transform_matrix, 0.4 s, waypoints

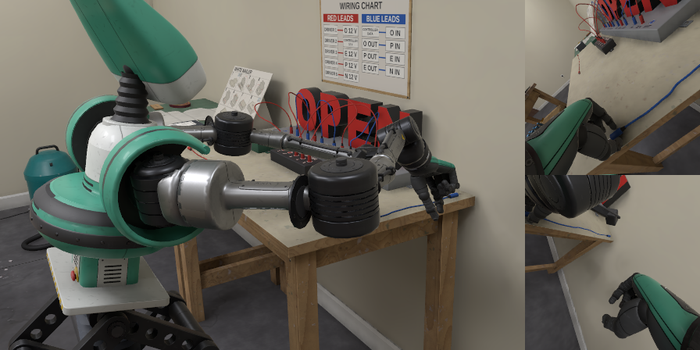R 637 -229 125, 18 -26 -95, 86 51 3, 11, tips 15 28 124, 15 65 125, 7 43 74, -10 41 66, -21 39 60. L 594 44 16, 0 4 -100, -7 -100 -4, 7, tips 16 -31 125, 16 -63 125, 6 -44 74, -10 -40 66, -21 -39 59. Base. Camera -146 -1044 578, 41 86 -31, 89 -44 -6
right matrix: -0.473 0.862 0.183 0.637 0.823 0.506 -0.259 -0.229 -0.315 0.028 -0.949 0.125; gripper: 0.011; thumb: 0.015 0.028 0.124; index: 0.015 0.065 0.125; middle: 0.007 0.043 0.074; ring: -0.010 0.041 0.066; little: -0.021 0.039 0.060
left matrix: 0.997 -0.075 0.004 0.594 -0.075 -0.997 0.037 0.044 0.001 -0.037 -0.999 0.016; gripper: 0.007; thumb: 0.016 -0.031 0.125; index: 0.016 -0.063 0.125; middle: 0.006 -0.044 0.074; ring: -0.010 -0.040 0.066; little: -0.021 -0.039 0.059
base: 0.000 0.000 0.000

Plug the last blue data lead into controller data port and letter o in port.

right matrix: -0.473 0.862 0.183 0.638 0.823 0.506 -0.259 -0.229 -0.315 0.028 -0.949 0.125; middle: 0.006 0.043 0.073; little: -0.022 0.039 0.060
left matrix: 0.997 -0.074 0.000 0.594 -0.074 -0.996 0.043 0.045 -0.003 -0.042 -0.999 0.014; gripper: 0.000; thumb: 0.015 -0.039 0.125; index: 0.017 -0.055 0.125; middle: 0.007 -0.044 0.073; little: -0.021 -0.039 0.060
